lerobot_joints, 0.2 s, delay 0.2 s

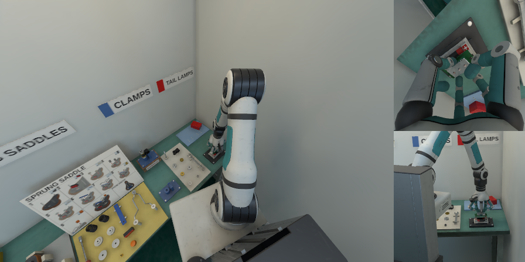R joints 24 34 123 1 22 -46, 448 -171 924, 1 0 -100, 93 36 1, 34, tips 0 -23 147, 26 -9 108, 15 19 148, -17 23 147, -26 -9 109. Torso joints 795. Base. Camera 13 156 1737, 60 -25 -76, -39 -92 0
{"j1.pos": 24.1, "j2.pos": 33.8, "j3.pos": 123.3, "j4.pos": 1.0, "j5.pos": 22.4, "j6.pos": -45.9, "grip.pos": 22, "thumb_x.pos": 0.0, "thumb_y.pos": -22.9, "thumb_z.pos": 147.1, "index_x.pos": 25.8, "index_y.pos": -8.7, "index_z.pos": 108.3, "middle_x.pos": 14.5, "middle_y.pos": 19.3, "middle_z.pos": 148.3, "ring_x.pos": -16.8, "ring_y.pos": 22.7, "ring_z.pos": 147.2, "little_x.pos": -25.7, "little_y.pos": -8.8, "little_z.pos": 108.6, "t1.pos": 794.9, "forward.pos": 0.0, "left.pos": 0.0, "turn_left.pos": 0.0}

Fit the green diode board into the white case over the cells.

{"j1.pos": 24.2, "j2.pos": 34.4, "j3.pos": 123.7, "j4.pos": 0.6, "j5.pos": 21.4, "j6.pos": -45.9, "grip.pos": 20, "thumb_x.pos": 0.0, "thumb_y.pos": -20.8, "thumb_z.pos": 146.4, "index_x.pos": 26.3, "index_y.pos": -8.6, "index_z.pos": 108.2, "middle_x.pos": 12.7, "middle_y.pos": 17.1, "middle_z.pos": 146.8, "ring_x.pos": -16.2, "ring_y.pos": 22.7, "ring_z.pos": 147.2, "little_x.pos": -25.6, "little_y.pos": -8.3, "little_z.pos": 108.9, "t1.pos": 794.9, "forward.pos": 0.0, "left.pos": 0.2, "turn_left.pos": 0.0}
